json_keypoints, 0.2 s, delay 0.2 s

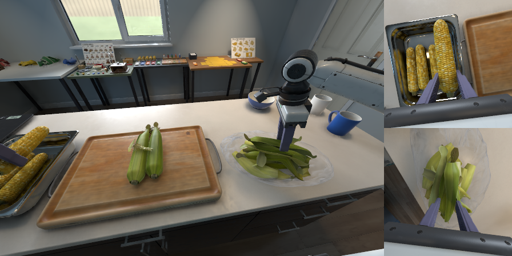R 403 -398 103, -11 -23 -97, 88 -47 1, 44. L 481 451 126, 16 -1 -99, -9 -100 0, 46. Base. Head -12 41. Camera 153 -17 452, 74 -16 -66, -21 -98 0
{"right": {"points": [416.1, -370.6, 219.6, 374.4, -383.0, 103.2, 431.3, -413.0, 103.8]}, "left": {"points": [461.5, 452.3, 244.1, 478.1, 418.0, 125.6, 484.3, 483.7, 125.8]}, "base": [0.0, 0.0, 0.000], "head": [-0.208, 0.716]}

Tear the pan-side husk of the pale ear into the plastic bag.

{"right": {"points": [415.8, -371.7, 226.2, 374.3, -383.3, 109.7, 431.3, -413.0, 110.1]}, "left": {"points": [461.2, 451.3, 245.3, 478.6, 421.6, 126.9, 483.9, 478.1, 127.1]}, "base": [0.1, -0.1, 0.000], "head": [-0.210, 0.716]}
